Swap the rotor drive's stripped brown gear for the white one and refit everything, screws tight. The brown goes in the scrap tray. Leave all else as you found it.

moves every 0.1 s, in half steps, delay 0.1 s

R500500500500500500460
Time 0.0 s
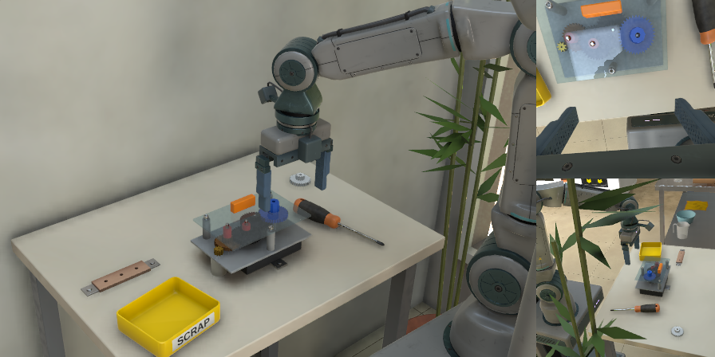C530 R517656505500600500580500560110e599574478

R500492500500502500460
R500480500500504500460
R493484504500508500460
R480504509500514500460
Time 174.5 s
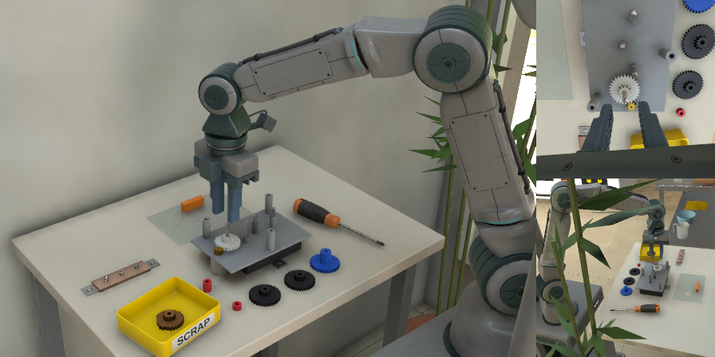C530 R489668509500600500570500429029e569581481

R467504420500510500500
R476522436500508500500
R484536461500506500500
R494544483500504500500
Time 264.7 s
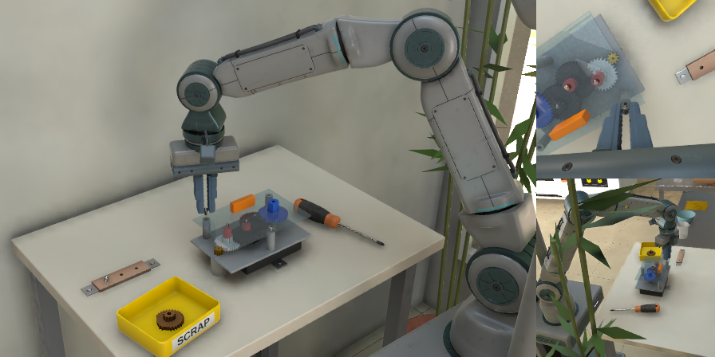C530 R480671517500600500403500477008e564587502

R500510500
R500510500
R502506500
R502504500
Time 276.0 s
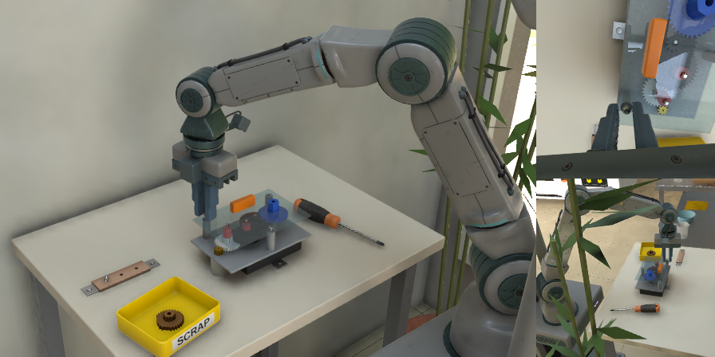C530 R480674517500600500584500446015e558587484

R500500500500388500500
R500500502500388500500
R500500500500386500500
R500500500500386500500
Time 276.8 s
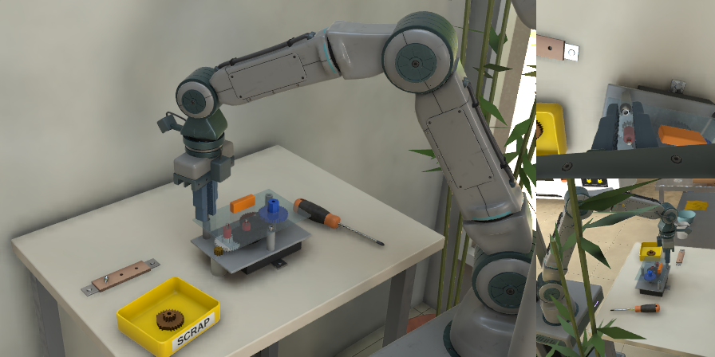C530 R480674517500600500546500589015e560586491

R500502502500388500500
R502500500500386502500
R500500500500386500500
R500500500500388500500
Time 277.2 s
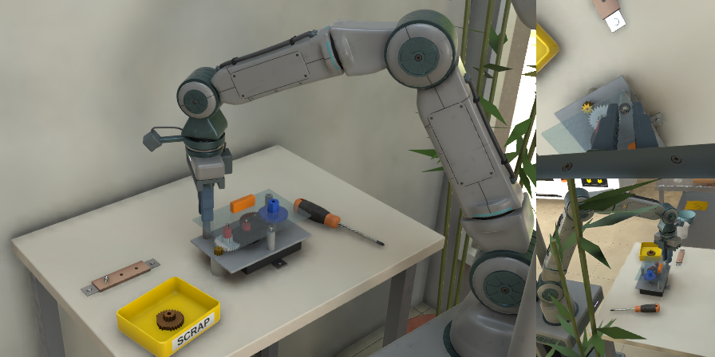C530 R480674517500600500465500594015e562586495

R500500500500388500500
R502500500500388500500
R500500500500388500500
R500500500500386500500
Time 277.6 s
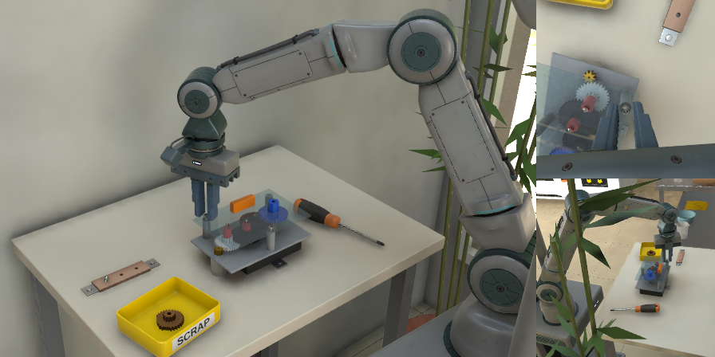C530 R480674517500600500407500537015e563587499

R500500500498386500500
R502500500498388500500
R500500500500388500500
R500500500500388500500
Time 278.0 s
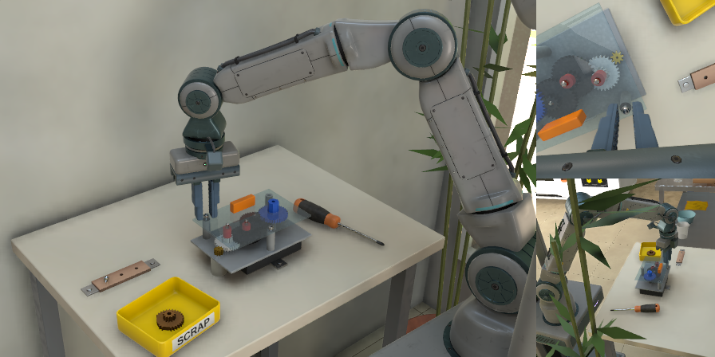C530 R480674517500600500410500456015e564588504

R500500500500394500500
R500500502500434500500
R500500500500476500500
hold
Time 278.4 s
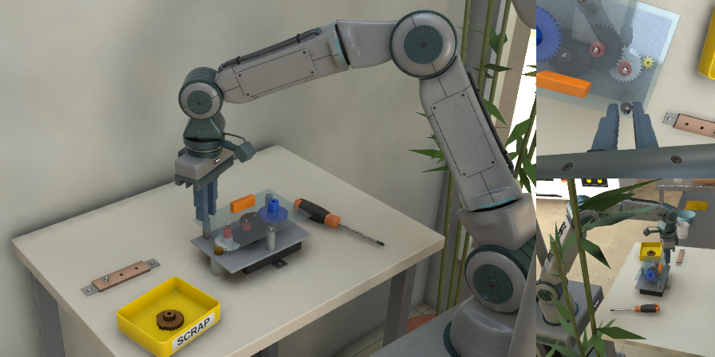C530 R480674517500600500451500413015e565589509

hold
R500500500500546500485
R500500500500592500500
R500498500500612500500
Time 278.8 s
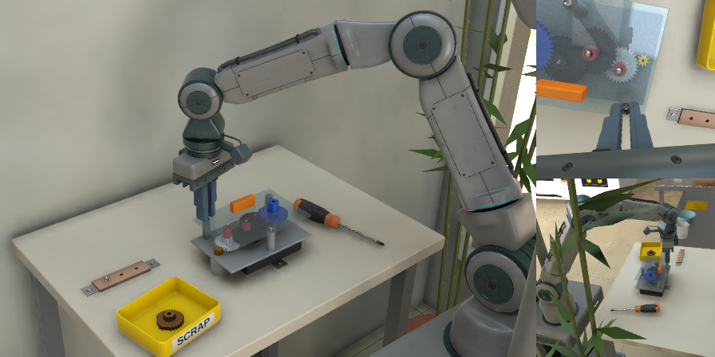C530 R480674517500600500433500426008e564589508

R500498500500614500500
R500498500502614500500e494492468
R500498500502612500500
R500498500500612500500
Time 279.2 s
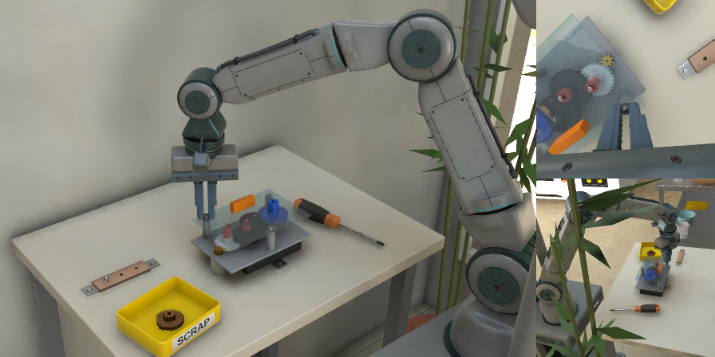C530 R480674517500600500400500500008e563587503

R500498500500612500500
R500498500500612500500
R500498500502612500500
R498498500500614500500
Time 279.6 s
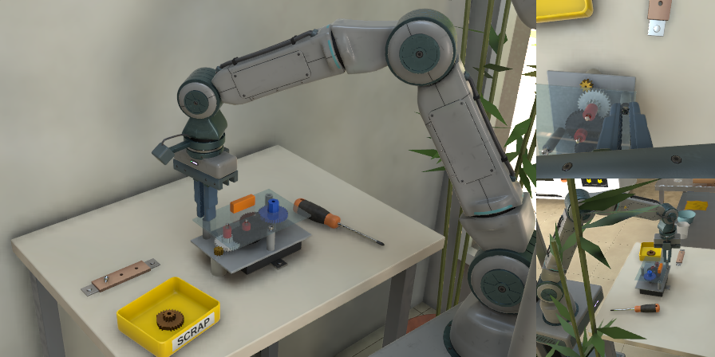C530 R480674517500600500432500573008e562586498

R498498500500614500500
R498498500500612500500
R498498500500612500500
R498498500502612500500
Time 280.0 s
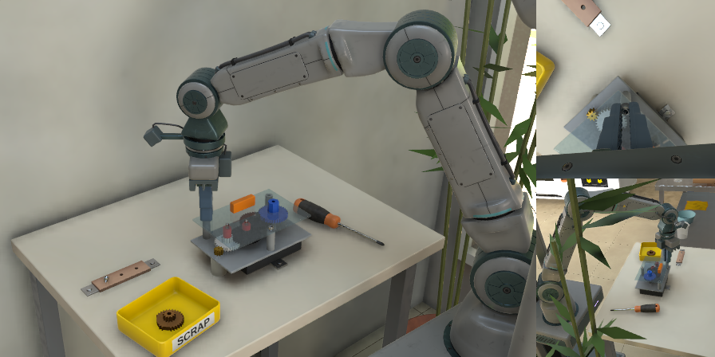C530 R480674517500600499509501600008e561586494

R498498500502614500500
R498498500500614500500
R498498500500612502500
R498498500500612500500
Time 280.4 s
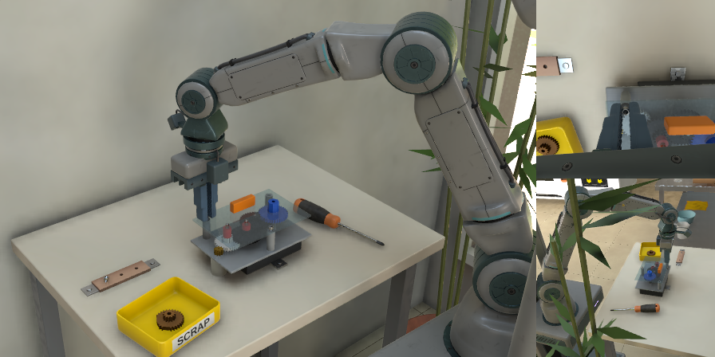C530 R480674517501600500580500560008e560586491

R498498500500612500500
R498498500500612500500
R498498500502614500500e492502475
R498498500500614500500
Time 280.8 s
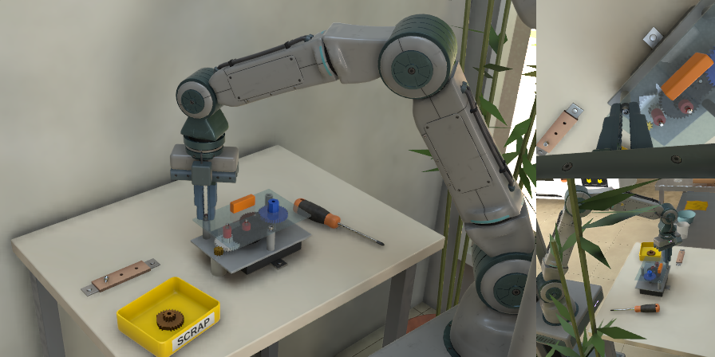C530 R480674517500600499598500482008e559586487

R498498500500612500500
R498498500500612500500
R498498500500612500500
R500498500500612500500
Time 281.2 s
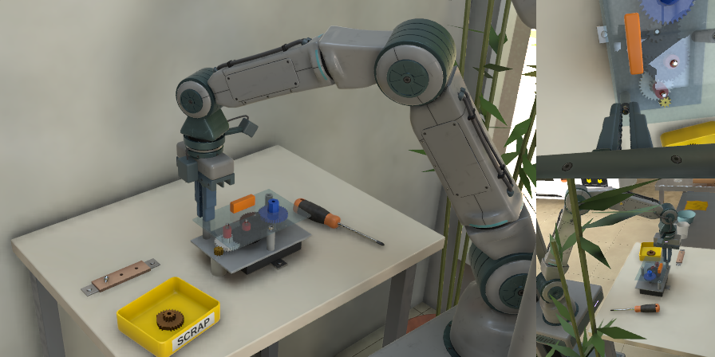C530 R480674517500600500553500415008e557587483

R500498500500598500510
R500498500500522500507
R500500500500438500500
R500500502500394500500
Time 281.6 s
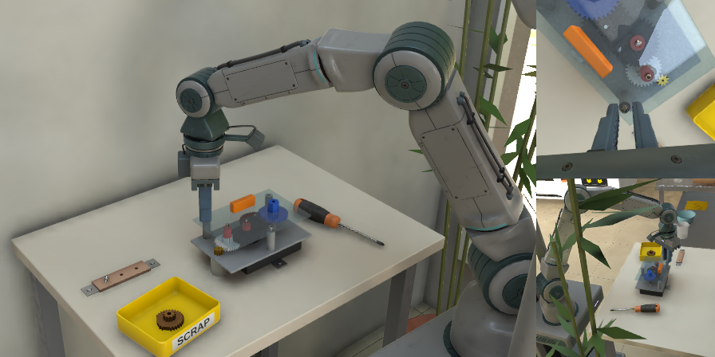C530 R480674517500600500517500401015e556587480

R500500500500386500500
R502500500500388502500
R500500500500388502500
R500500500500386500500
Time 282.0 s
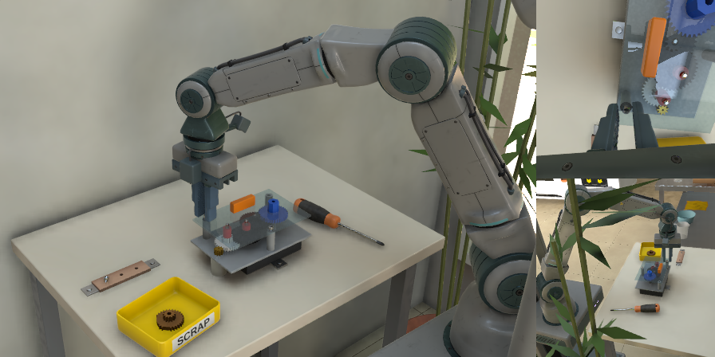C530 R480674517500600500584500446015e558586484

R500500500500386500500
R500500502500388500500
R502498501500388502500
R500500500500388502500
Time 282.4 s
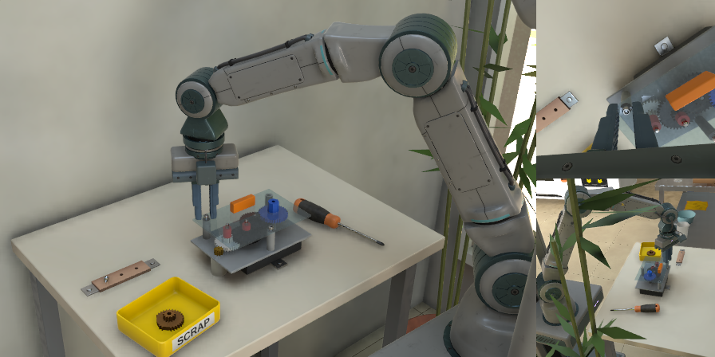C530 R480674517500600500597500526015e559586488

R500500500500388500500
R500500500500388500500
R500500500500386500500
R502498500500386500500
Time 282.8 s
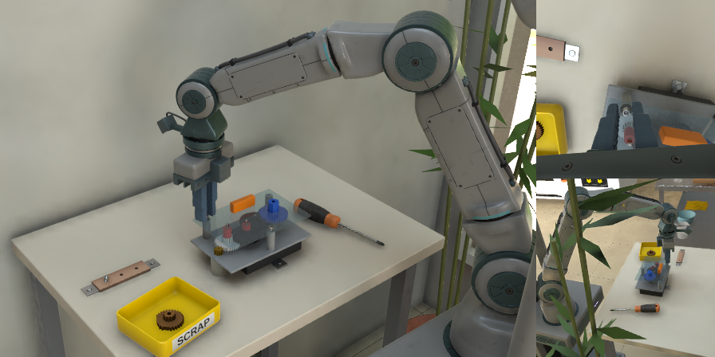C530 R480674517500600500546500589015e560586492

R500500500500388500500
R500500500500388500500e503502512
R500500500500388500500
R500500500500388500500
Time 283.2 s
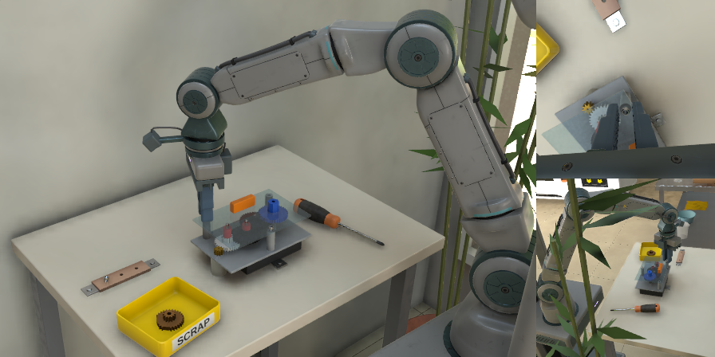C530 R480674517500600500465500594015e561586495

R500500502500388500500
R500500500500386500500
R502500500500386500500
R502500501500388500500
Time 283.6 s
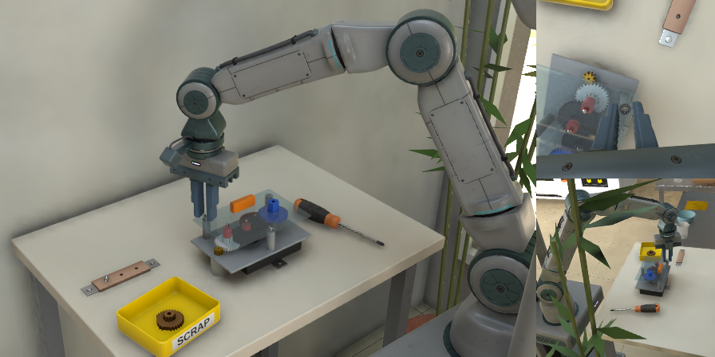C530 R480674517500600500407500537015e562587499

R500500500498388500500
R500500500498388500500
R500500502500388500500
R502500500500388500500
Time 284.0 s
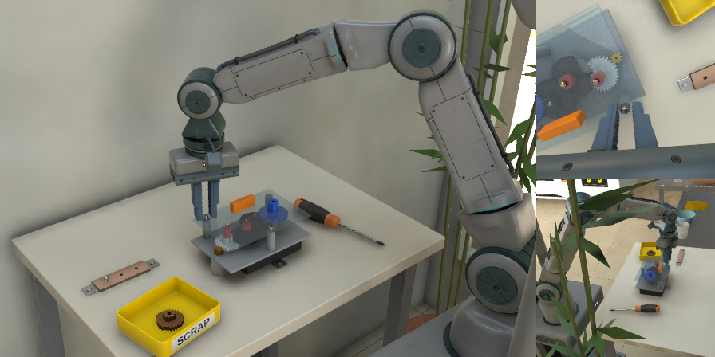C530 R480674517500600500410500457015e564588504

R500500500500394500500
R500500500500432500500
hold
hold
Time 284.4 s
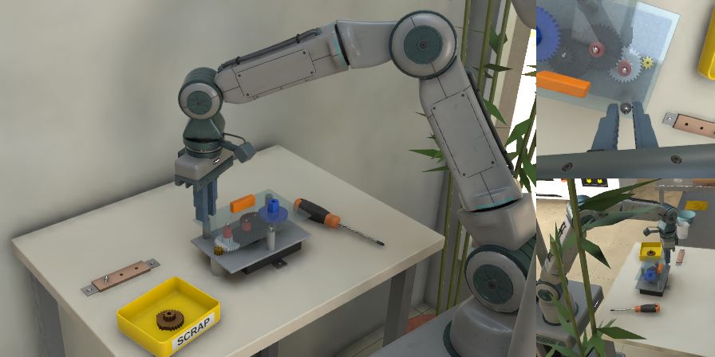C530 R480674517500600500451500413015e564589508

hold
R500500500500546500485
R500500500500592500500
R500498500500612500500
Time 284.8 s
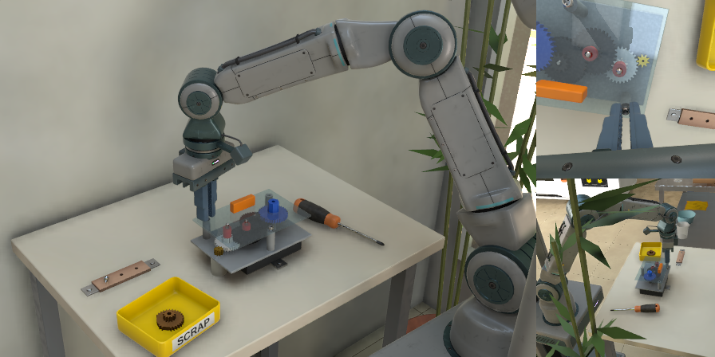C530 R480674517500600500433500426008e564588508

R500498500500612500500
R500498500500612500500
R500498500502614500500
R500498500502614500500
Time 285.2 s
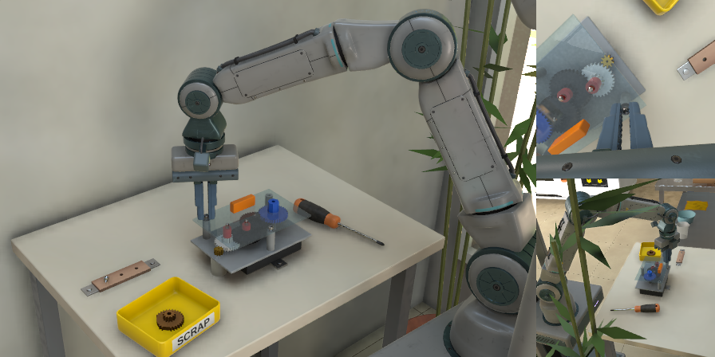C530 R480674517500600499400500499008e563587503

R500498500500612500500
R500498500500612500500
R500498500500612500500
R500498500500612500500
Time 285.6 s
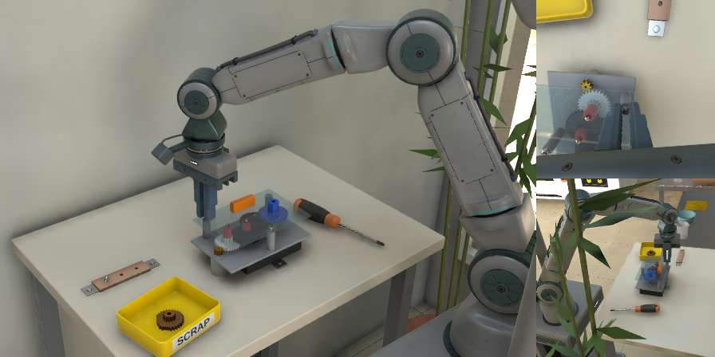C530 R480674517500600500432500574008e562587499

R500498500500614500500e494498475
R500498500500614500500
R500498500500612500500
R500498500500612500500
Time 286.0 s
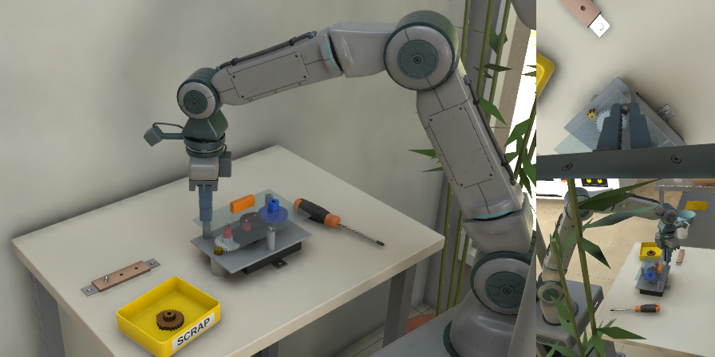C530 R480674517500600500509500600008e561586494

R500498500500612500500
R500498500500612498500
R500498500500614498500
R500498500500614500500
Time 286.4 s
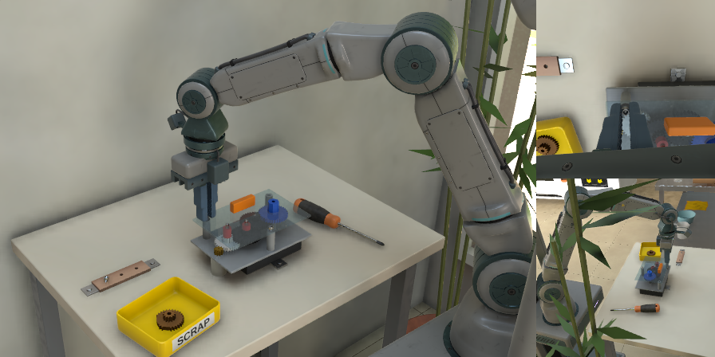C530 R480674517500600500580500561008e560586490

R500498500500612500500
R500498500500612500500
R500498500500612500500
R500498500500614500500
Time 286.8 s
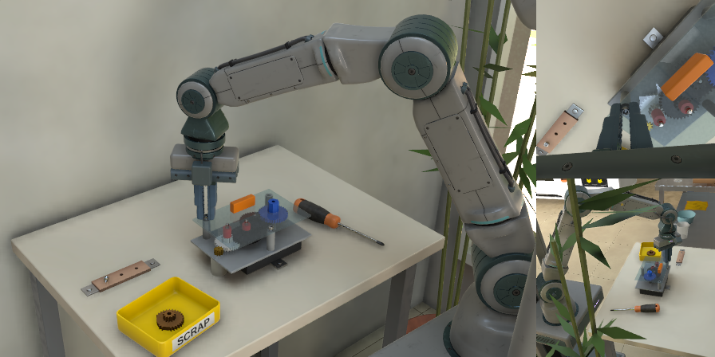C530 R480674517500600500598500482008e559586487

R500498500500614498500
R500498500500612498500e489504474
R500498500500612500500
R500498500500612500500
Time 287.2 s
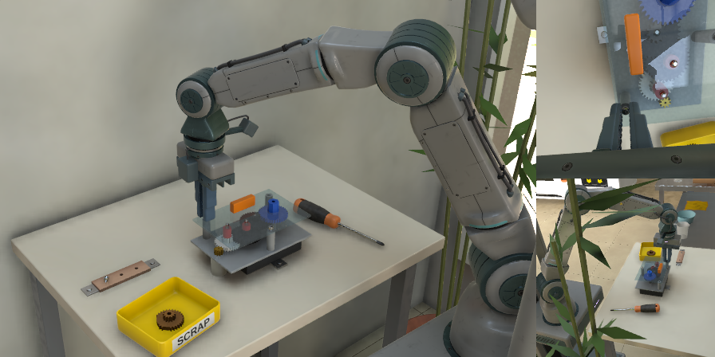C530 R480674517500600500553500415008e557587482

R500498500500598498510
R500498500500522500507
R500498500500440500500
R502500501500400500500
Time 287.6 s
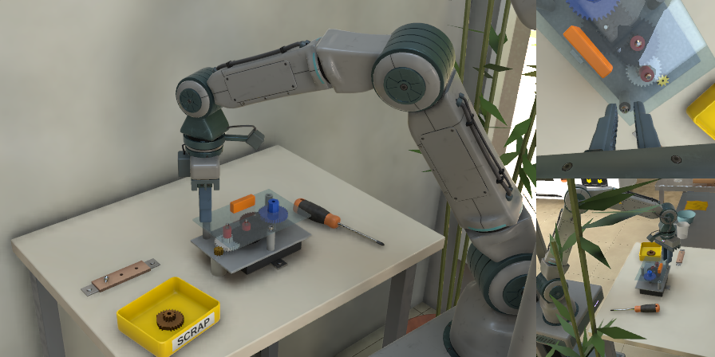C530 R480674517500600500517500401018e556587479

R500500500500392502500
R500500500500392502500
R500500500500392500500
R500500500500392500500
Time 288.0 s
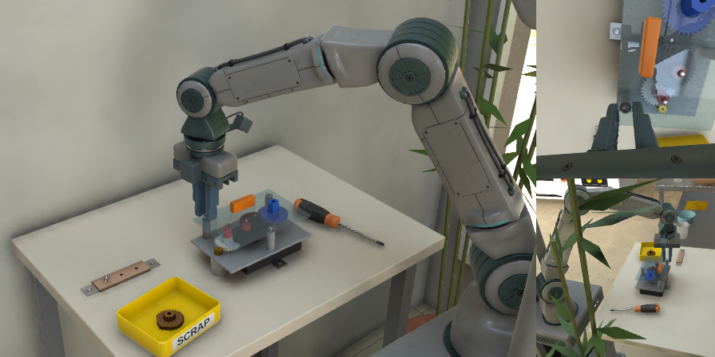C530 R480674517500600500582500442015e558587483

R502500500500392502500
R502500500500394502500
R500500500500394500500
R500500500500392500500
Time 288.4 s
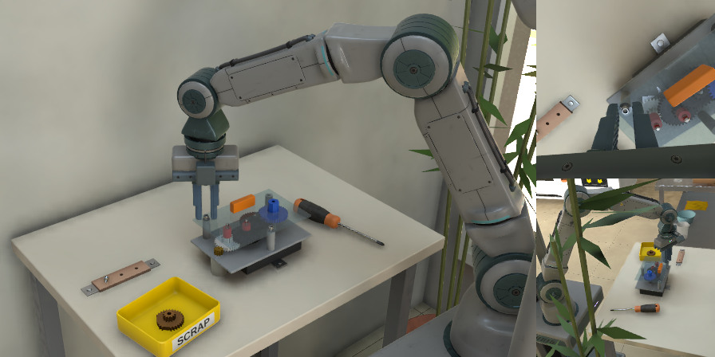C530 R480674517500600500598500518015e559586487

R500500500500392500500
R500498502500392500500
R500500500500392500500
R500500500500392500500
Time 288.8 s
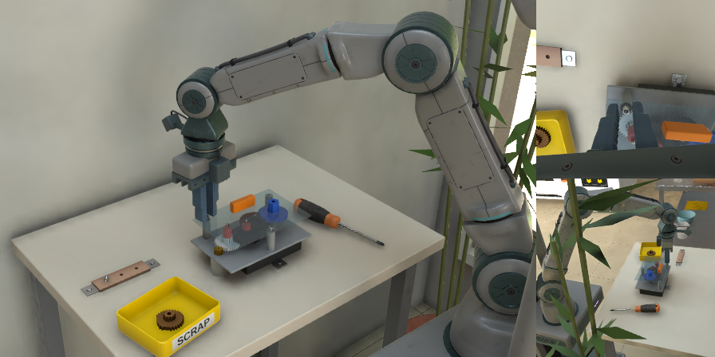C530 R480674517500600500556500583015e560586491

R500500500500392500500
R500500502500392500500
R500500502500394500500
R500500500498394500500
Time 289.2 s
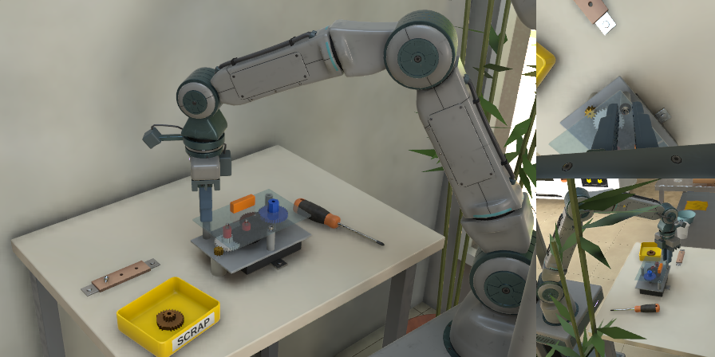C530 R480674517500600500480500598015e561586495

R500500500498392500500
R502500500500392500500
R502500500500392500500
R500500500500392500500
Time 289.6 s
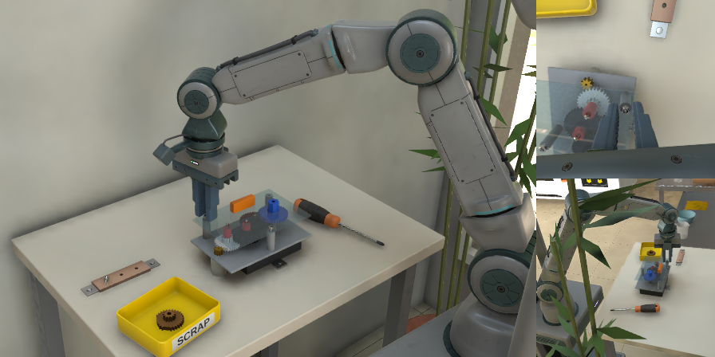C530 R480674517500600500416500554015e562587499

R500500500500392500500
R500500500500392500500
R500500500498392500500
R500500500498392500500
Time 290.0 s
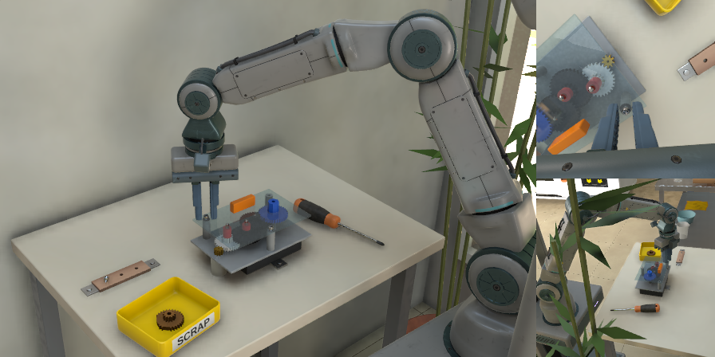C530 R480674517500600500403500478015e563587503

R500500500500400500500
R500500500500438500500
R500500500500478500500e501498498
hold
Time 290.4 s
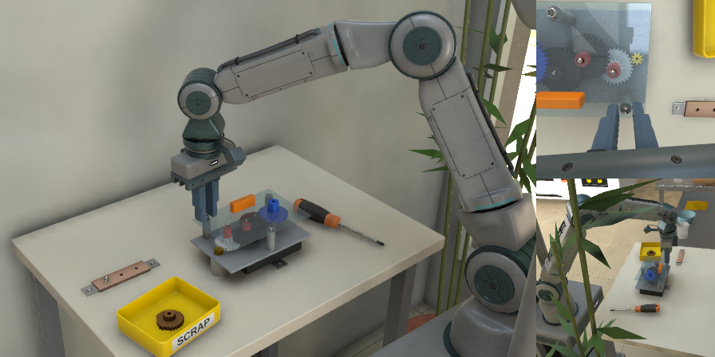C530 R480674517500600500430500428015e564588507

R500498500500500500500
R500500502
R500500500500508500485
R500500498500544500500
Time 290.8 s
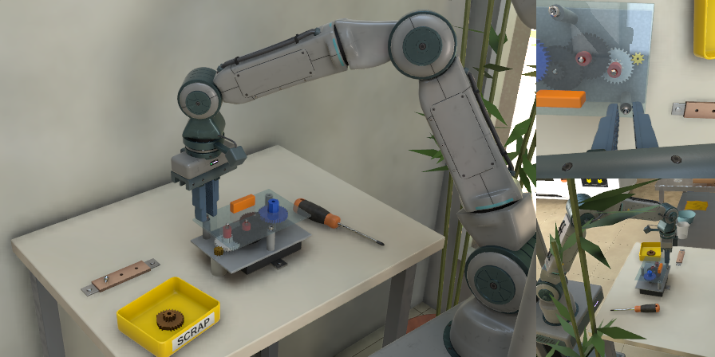C530 R480674517500600500430500428015e564588506

R500500500500584500500
R500498500500604502500
R500498500500608500500
R500498500500608500500
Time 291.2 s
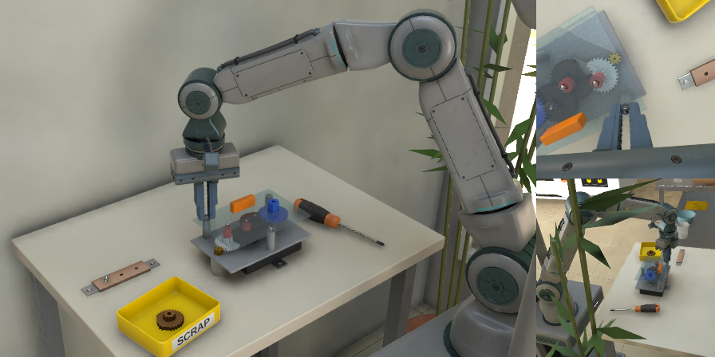C530 R480674517500600500402500481008e564587503

R500498500502608500500
R500498500502608500500
R500498500500608500500
R500498500500608500500
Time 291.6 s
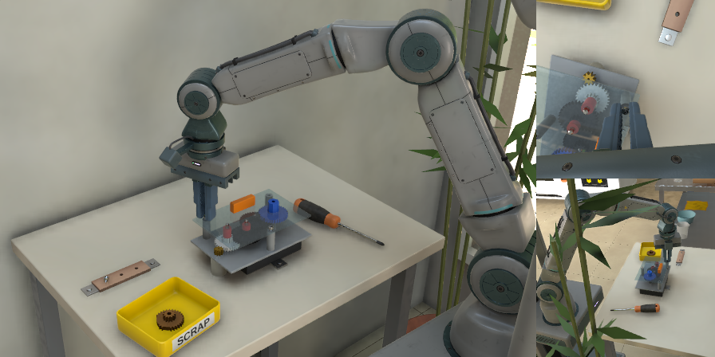C530 R480674517500600500418500557008e563587499

R500498500500608500500
R500498500500608500500
R500498498500608500500
R500498498500606500500
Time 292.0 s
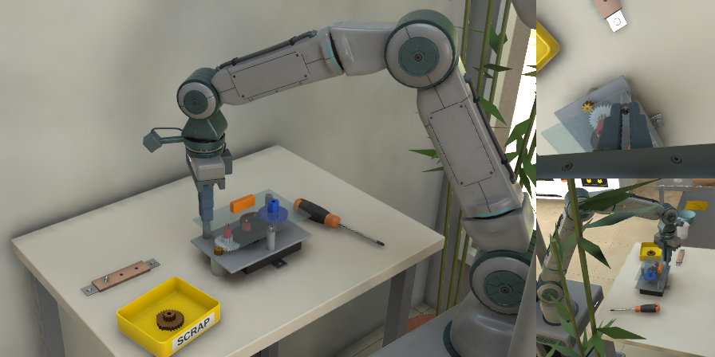C530 R480674517500600500483500599008e562586496

R500498498500606500500
R500498498500608500500
R500498498500608500500
R500498498500608500500
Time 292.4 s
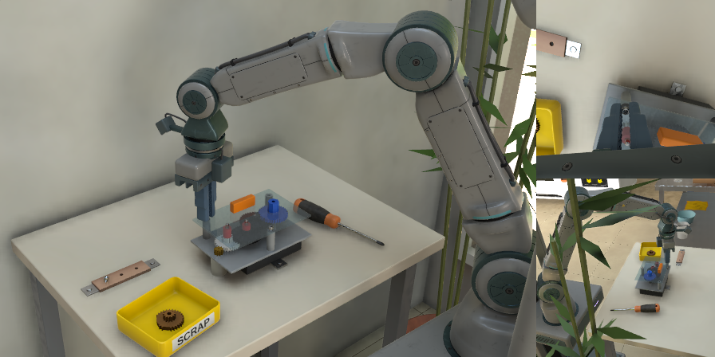C530 R480674517500600500559500581008e561586492

R500498498500608500500e492500477
R500498498500608500500
R500498498500600500500
R500498500498564500500
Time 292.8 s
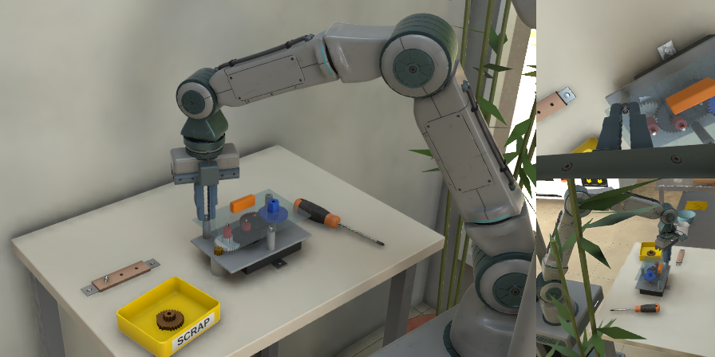C530 R480674517500600500599500515009e559586488

R500498500
R500498500500504500500
hold
hold
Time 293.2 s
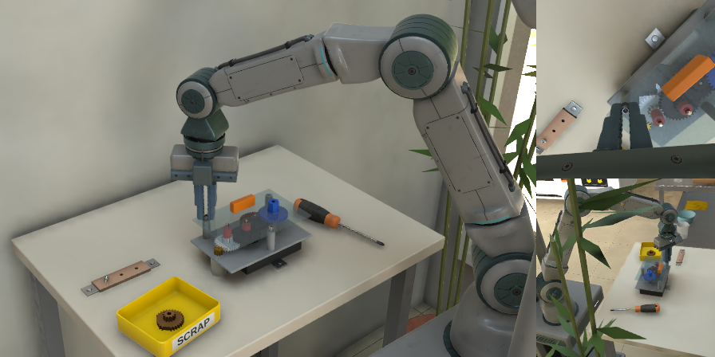C530 R480674517500600500600500496008e559586487

R500500500500500500510
R500500500500500500508
hold
hold
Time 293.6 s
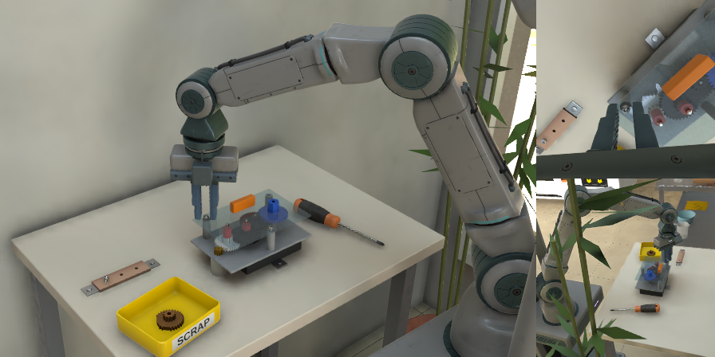C530 R480674517500600500600500496016e559586487

R500496500500500500507
R500484500500498500500
R498472499500496500500
R485470491500488500500
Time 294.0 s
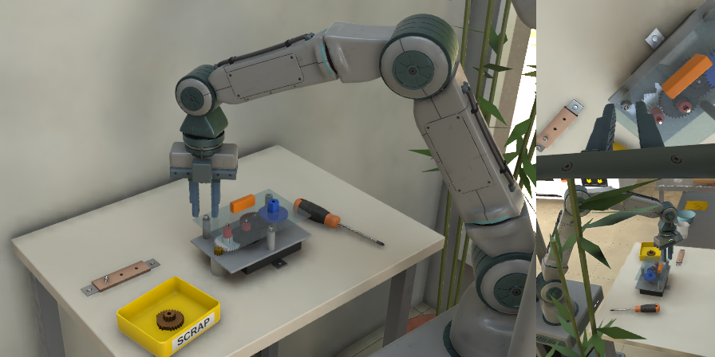C530 R480672516500600500600500497023e559586486

R467476484500480500500
R443492471500472500500
R426510461500464500500
R419522456500460500500
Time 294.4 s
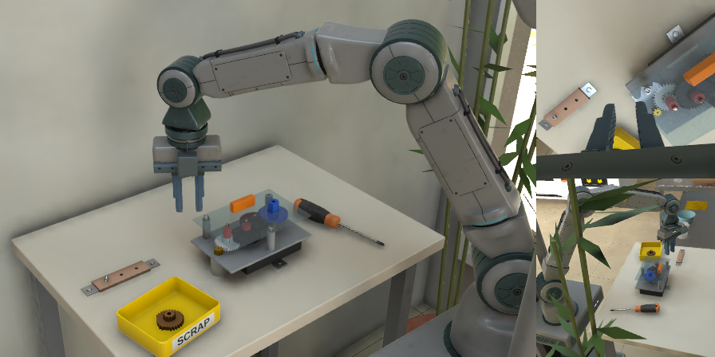C530 R471668512500600500599500513023e555588486

R417526457500460500500
R417524459500462502500
R419526456500462502500
R421534458500460500500
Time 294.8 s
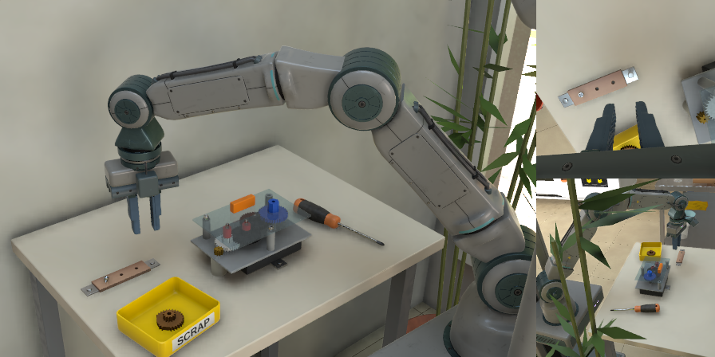C530 R453674503500600500591500542023e541598486

R429544462500460500500
R446558472498464500500
R467564482499468502500
R483552492500478502500
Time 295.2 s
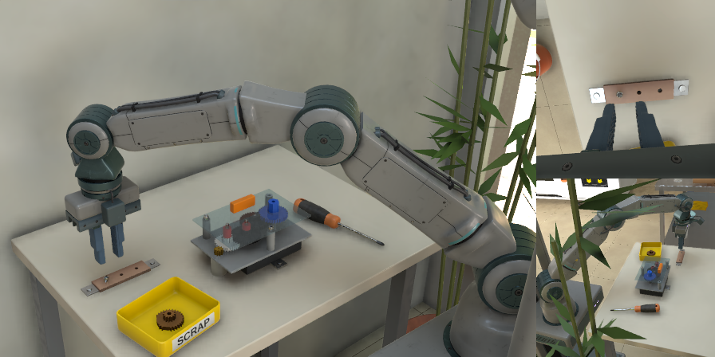C530 R440684495501600500576500565023e528613486

R495534497500482500500
R500516500500466500500
R500504502500446502500
R500498502500436502500
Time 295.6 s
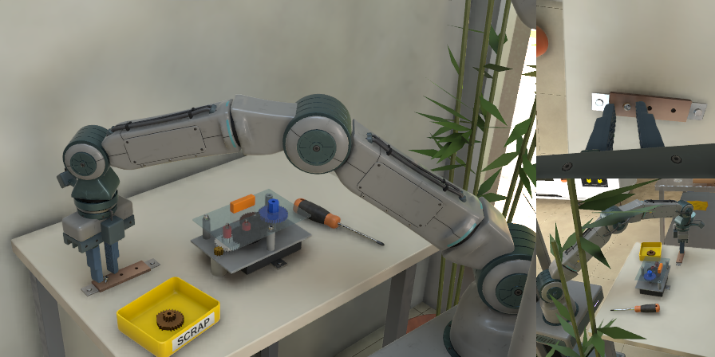C530 R439691495500600500559500581023e525617486

R500498500500438500500
R500500500500460500500
R500500500500484500500
hold
